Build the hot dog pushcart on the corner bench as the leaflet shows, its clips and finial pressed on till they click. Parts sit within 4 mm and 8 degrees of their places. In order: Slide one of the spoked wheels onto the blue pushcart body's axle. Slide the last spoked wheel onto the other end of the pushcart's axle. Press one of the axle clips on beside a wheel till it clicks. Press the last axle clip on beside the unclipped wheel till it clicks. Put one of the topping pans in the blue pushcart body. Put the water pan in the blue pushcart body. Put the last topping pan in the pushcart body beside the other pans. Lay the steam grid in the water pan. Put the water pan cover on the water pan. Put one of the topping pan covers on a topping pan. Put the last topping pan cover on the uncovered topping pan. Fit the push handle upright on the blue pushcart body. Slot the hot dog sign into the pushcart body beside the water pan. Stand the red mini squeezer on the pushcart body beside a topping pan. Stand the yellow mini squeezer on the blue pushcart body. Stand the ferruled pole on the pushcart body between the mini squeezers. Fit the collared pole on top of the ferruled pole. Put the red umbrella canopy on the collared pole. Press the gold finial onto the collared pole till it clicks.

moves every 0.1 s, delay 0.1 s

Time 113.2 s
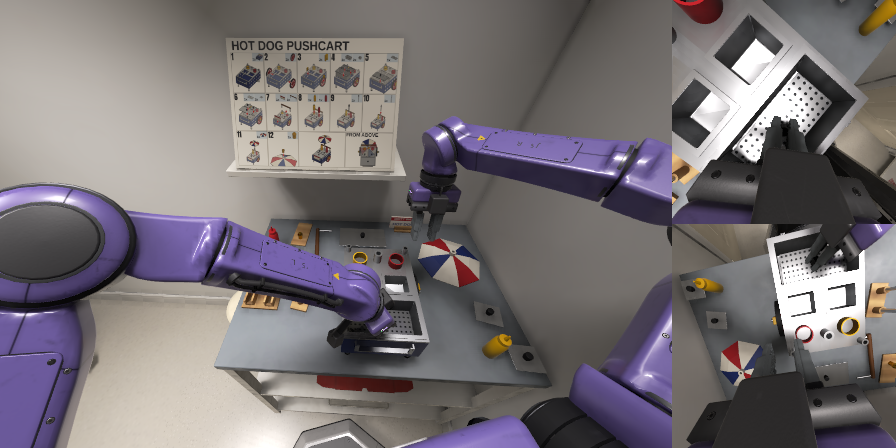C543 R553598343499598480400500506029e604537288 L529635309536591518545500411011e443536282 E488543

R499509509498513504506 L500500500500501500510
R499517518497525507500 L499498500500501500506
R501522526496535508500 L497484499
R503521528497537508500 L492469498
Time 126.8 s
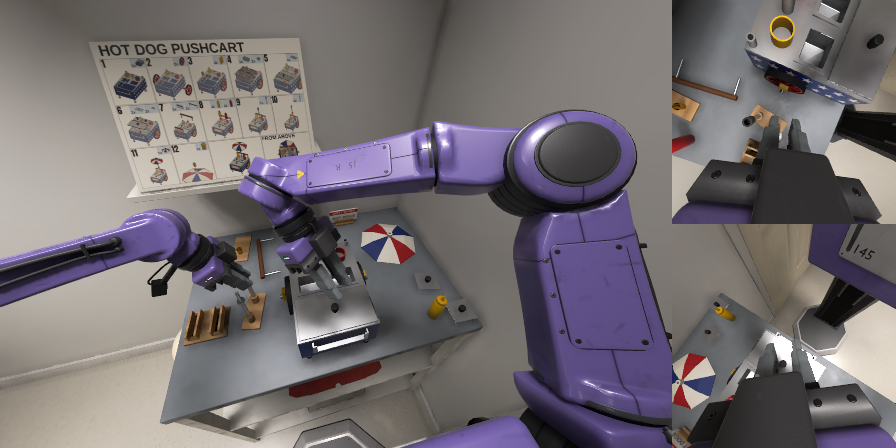C543 R503592304549581467445500416023e556529302 L448615324536591518544500410017e378549249 E488543

R501500499 B500500419
B500500420
B500500421
B500500423
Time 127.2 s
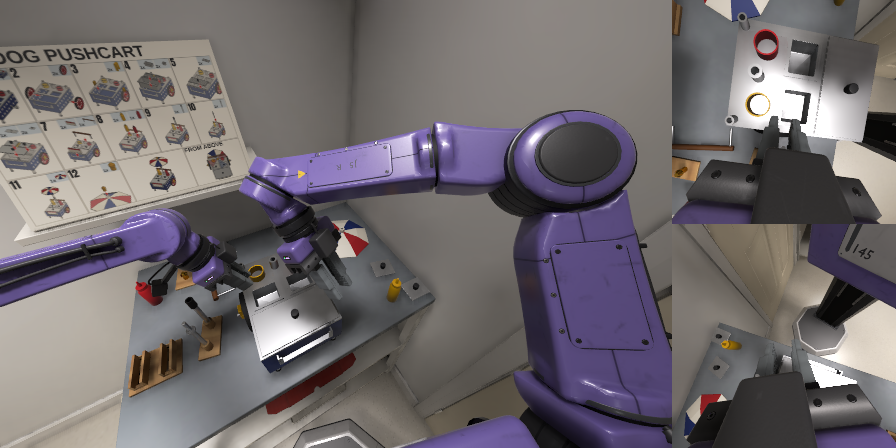C543 R503592304549581467444499417023e556529302 L448616324536592518544500410017e378549249 E488543

B500500427
B500500433
B500500440
B500500447
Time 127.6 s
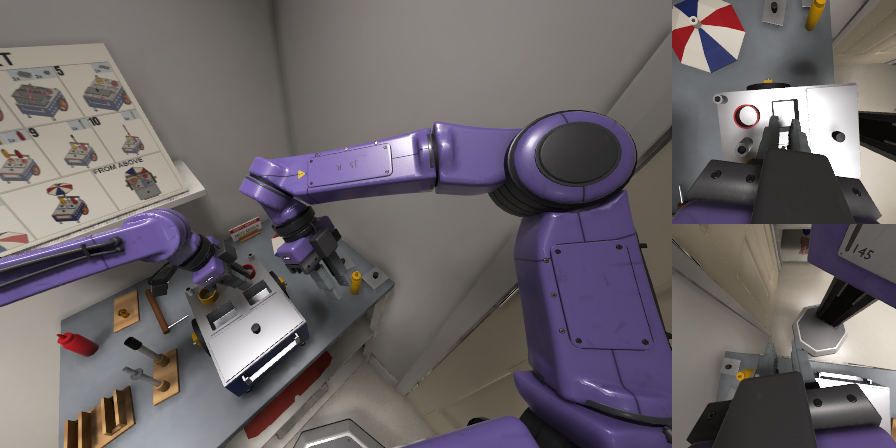C543 R503592304549581467444499417023e556529302 L448616324536592518544500410017e377549249 E488543

B500500455
R499500500 B500500464
L499500499 B500500474
B500500484
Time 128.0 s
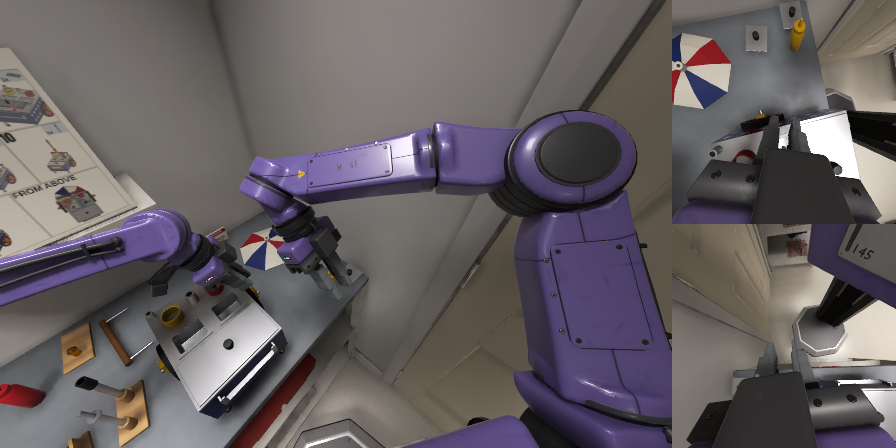C543 R503592304548581467444499417023e556529302 L448615324536592518544500410017e377549249 E488543

R498500499501499500500 L498500499
hold
hold
R500499500
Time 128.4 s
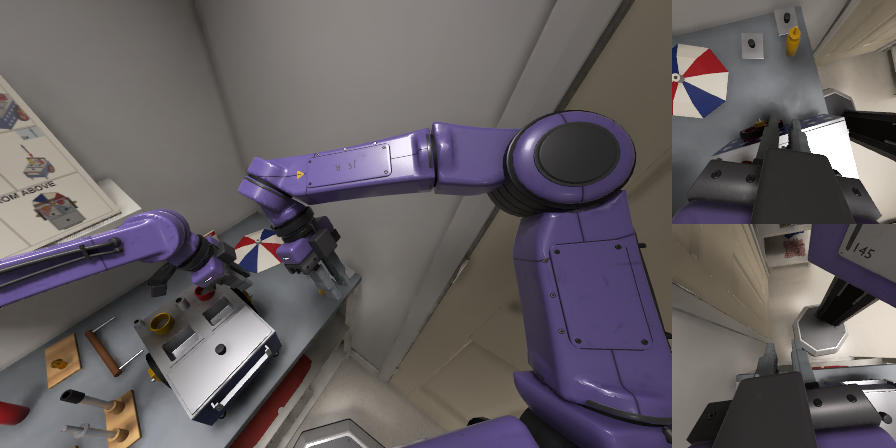C543 R503592304549581468445500416023e556529302 L448616324536592518544500410017e377549249 E488543

hold
hold
hold
hold
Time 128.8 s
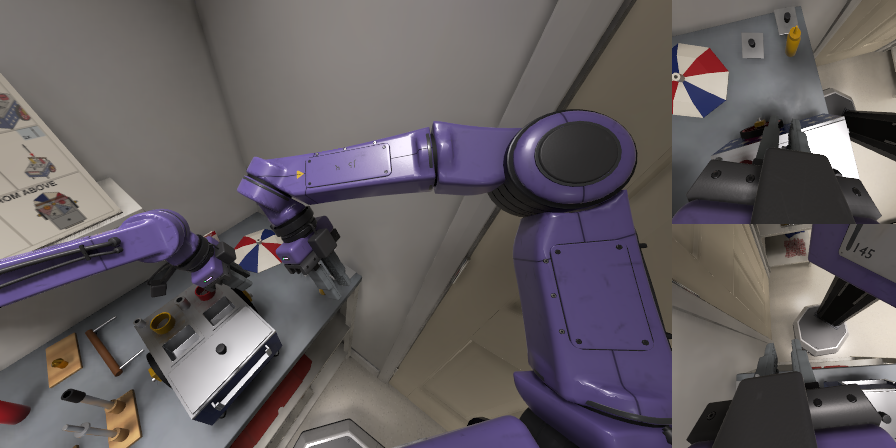C543 R503592304549581468445500416023e556529302 L448616324536591518544500410017e377549249 E488543

R512492507 L509510514499498502518
R524484514 L519520529498496503500
R534479519 L527528541497495504500
R537478521 L529529544497495505500
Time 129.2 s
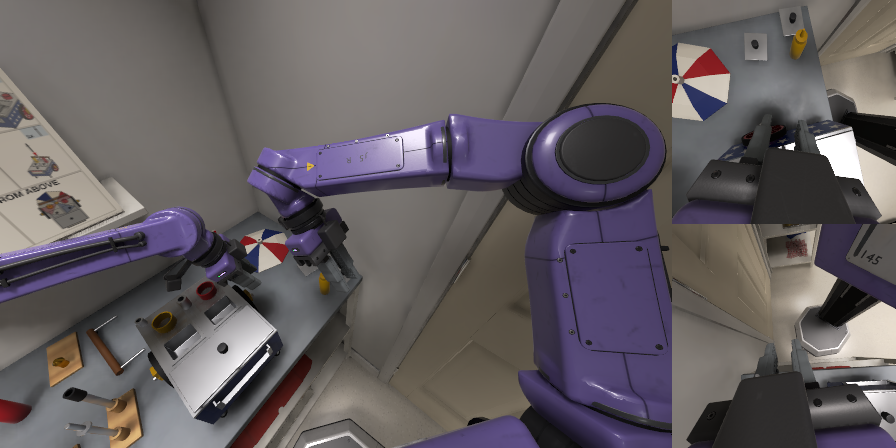C543 R508588307549581468445500416023e559528301 L452620330534593517547499412035e382548255 E488543

R536478520 L528529543498495505500
R532478518 L527529541498495505500e542511546
R521484511 L526529541498494504500
R510492506 L527529542498494504500
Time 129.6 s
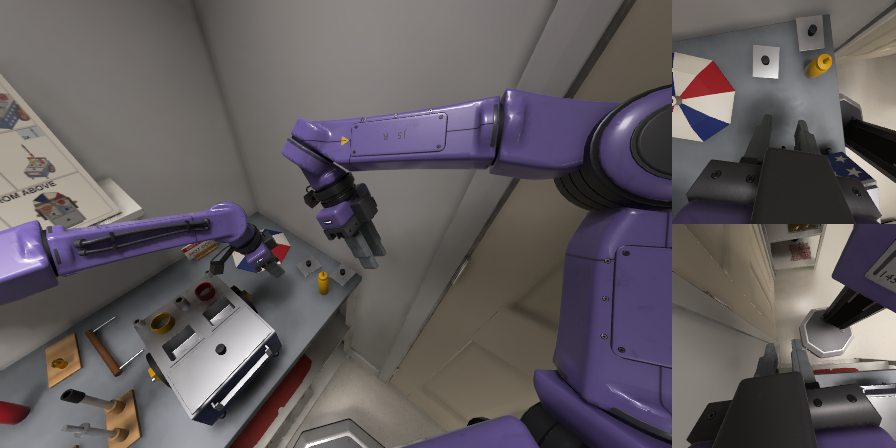C543 R520581313548582468445500417023e567522295 L461630345527595515552499415035e396549273 E488543

L527529543498494505500
L528529543498494505500
L527529543499494505500
L526527539499495504500
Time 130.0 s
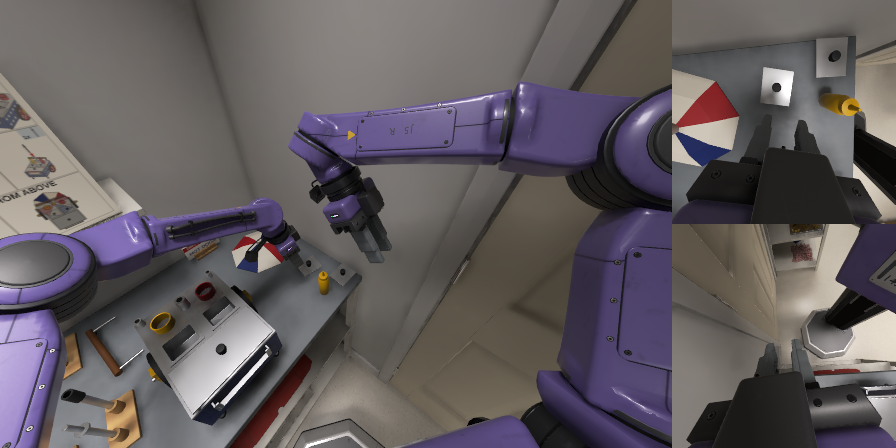C543 R521580314549581468445500416023e568521293 L471641360520597513558499419035e414557286 E488543

L518518527
L509509513500498501500
hold
L500500500
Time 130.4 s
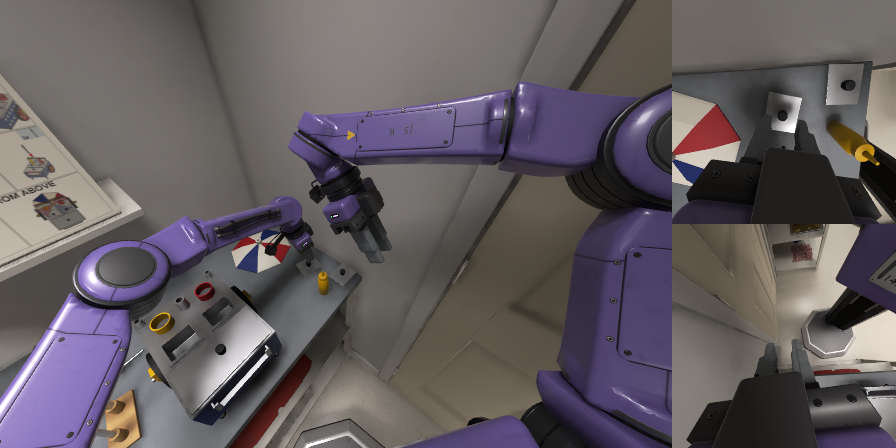C543 R521580314549581468445500416023e567521293 L477647369517598512561499421035e428567292 E488543

hold
L500501500
L500512501501501501500
L500522501
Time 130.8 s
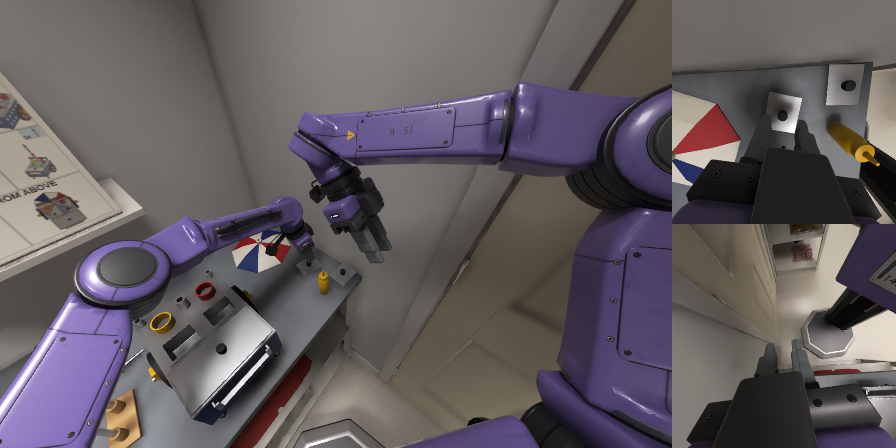C543 R521580314549581468445500416023e568521293 L477647369517598513561500421035e429567293 E488543

L501527501
L501525502
L501520501
L501515501
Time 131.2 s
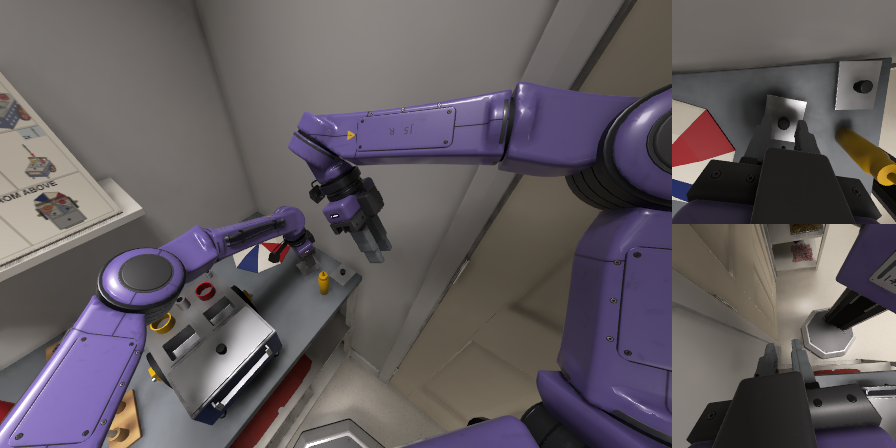C543 R521580314549581468445500416023e568521293 L477656369516598513561500420035e431571293 E488543

hold
hold
L500501500
L500500500500500500465
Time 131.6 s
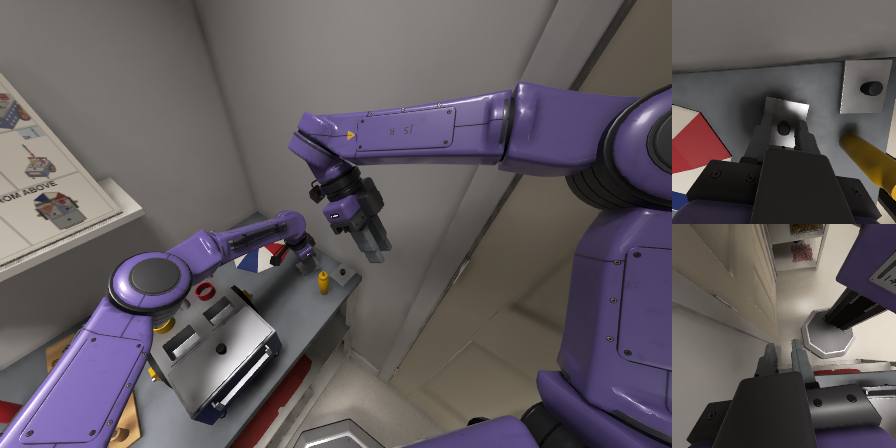C543 R521580314549581468445500416023e568521293 L477659370516598513561501420035e432574294 E488543

hold
hold
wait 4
Le497504500
L501499500
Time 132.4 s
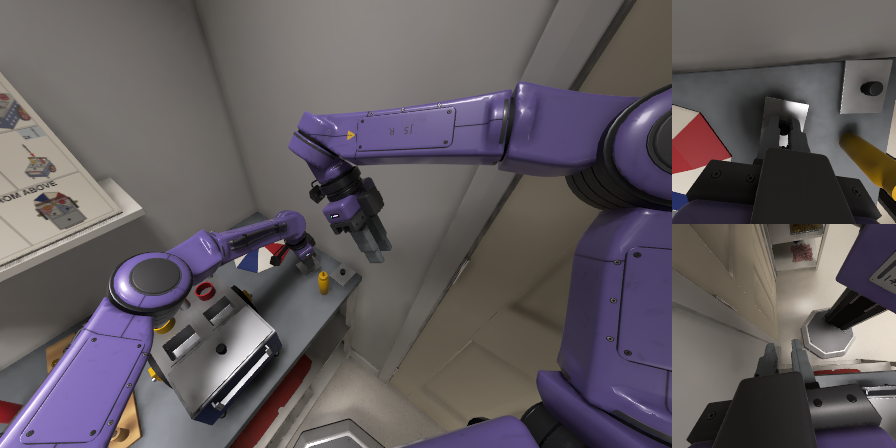C543 R521580314549581468445500416023e568521293 L477659370516598513561501420016e432574294 E488543

hold
hold
hold
L497482495
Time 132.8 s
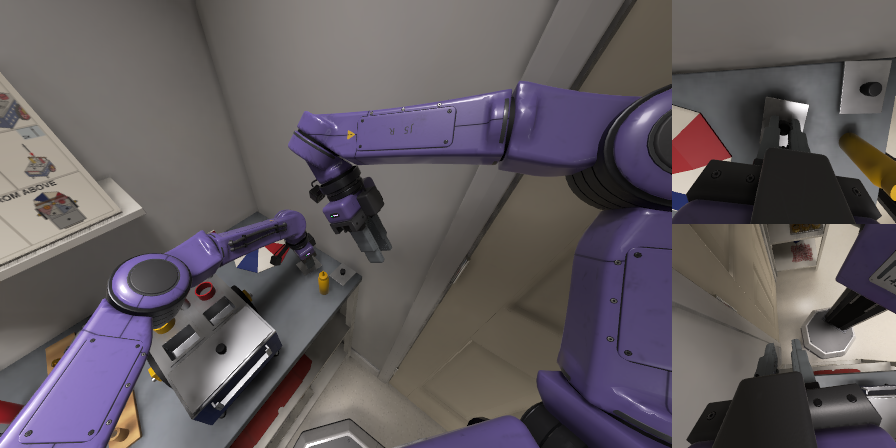C543 R521579314549581468445500416023e568521293 L478659370516598513561501420016e432575294 E488543

L492463490500499500500
L487448484500497500500
L484445479499497500500
L482444477499497500500
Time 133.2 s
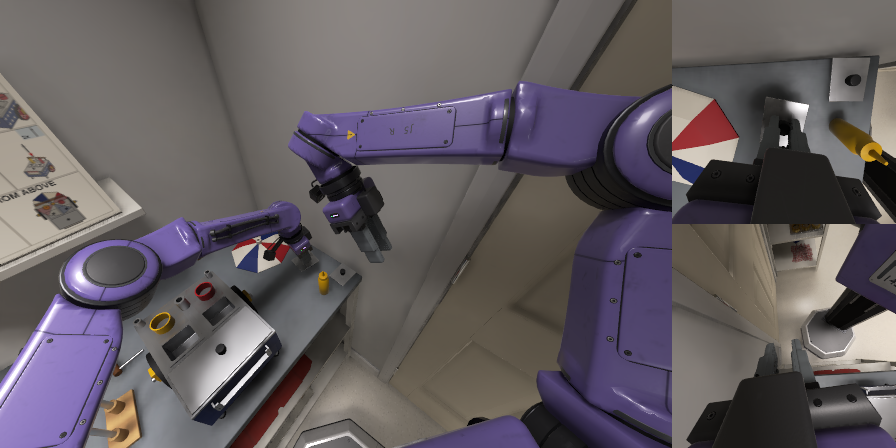C543 R521579314549581468445500416023e568521293 L475646366516598514562501422016e426565292 E488543

L481445476499497500500e470459479
L480446475499496500500e470462476
L478449472499496500500e470465473
L474455467499495500500
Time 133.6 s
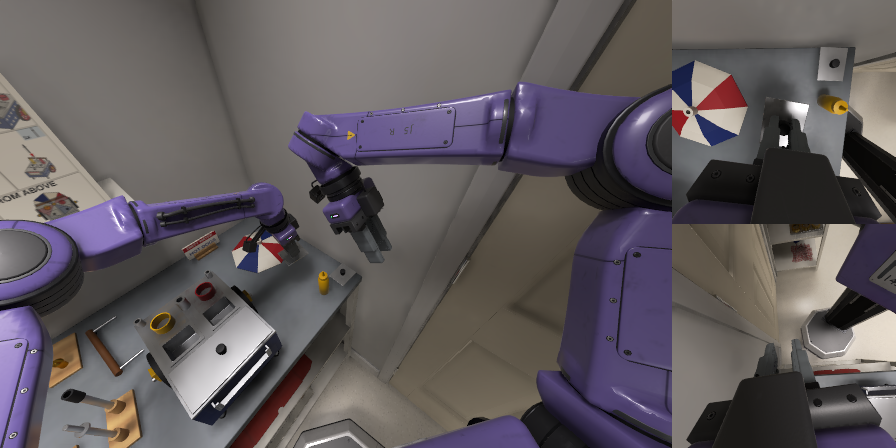C543 R521580314549581468445500416023e568521293 L468627357515598515566501425016e415550285 E488543

L471463462499495500500
L466475457499495500500
L463486453499495500500
L462496451499495500500e460492456
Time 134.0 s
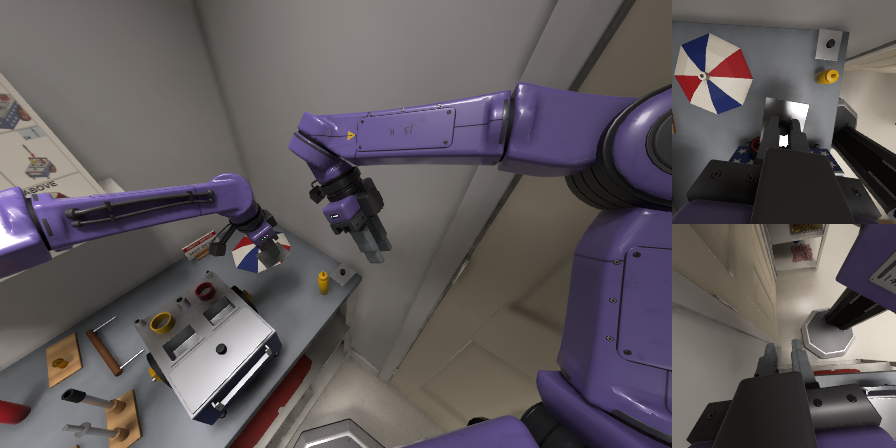C543 R521580314549581468445500416023e568521293 L457615344515598516570501429016e403539272 E488543

L462502451499495500500
L461508451499495500500
L461511451499494500500
L462513451498494500500e465513452
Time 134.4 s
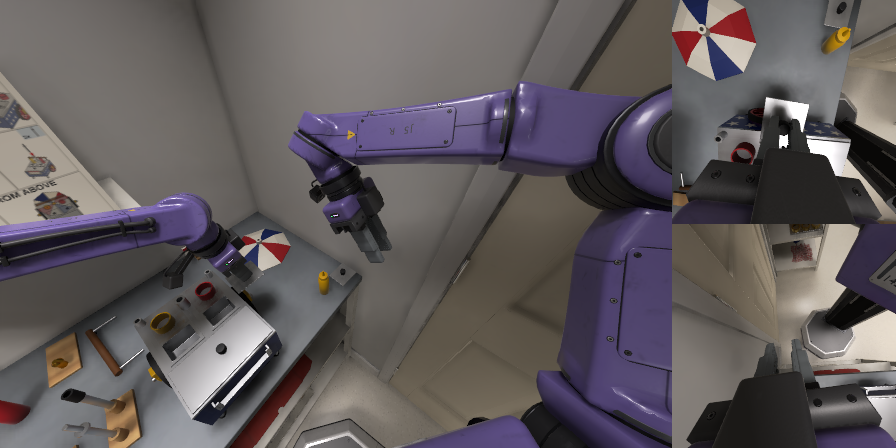C543 R521579314549581468445500416023e568521293 L443616327514598517575501433016e389536256 E488543

L465514454498495500500e469518454
L476511468499497501500e479515468
hold
hold
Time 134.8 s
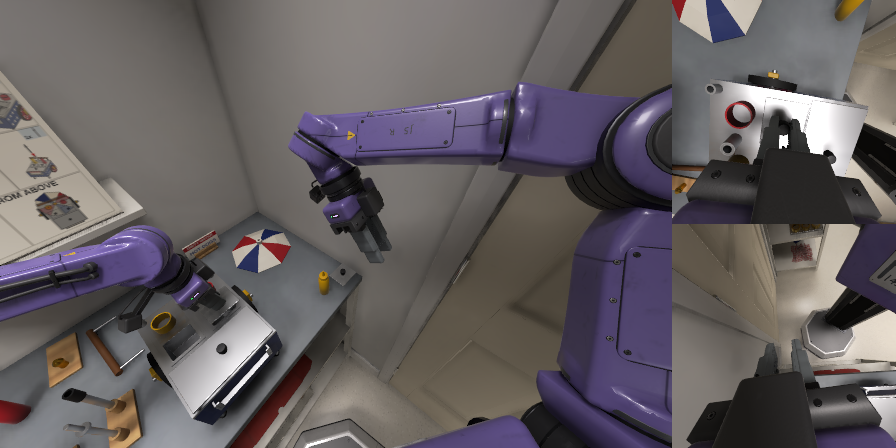C543 R522580314549581468445500416023e568521294 L433620313513598517578500438016e378542240 E488543

hold
hold
hold
L499502499500500503500
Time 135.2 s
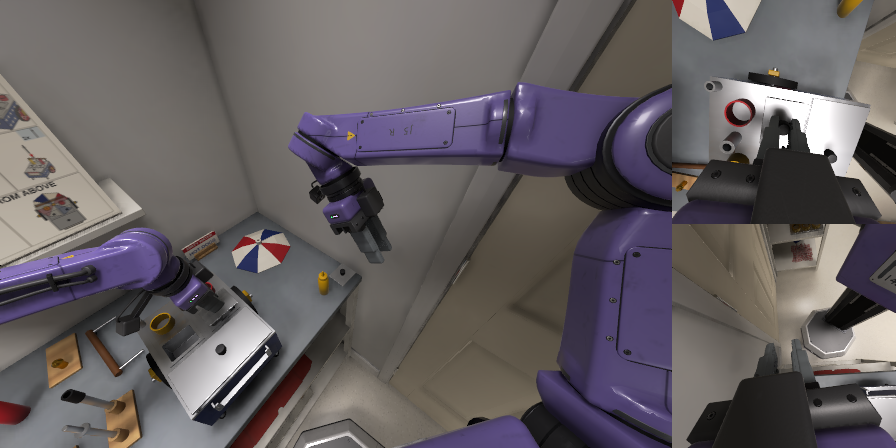C543 R521580314549581468445500416023e568521293 L432620312512598517578501438016e377542239 E488543

L499505500500500506500
R501500500 L500506501499500509500
L501506501499500508500
L500505500500500505500
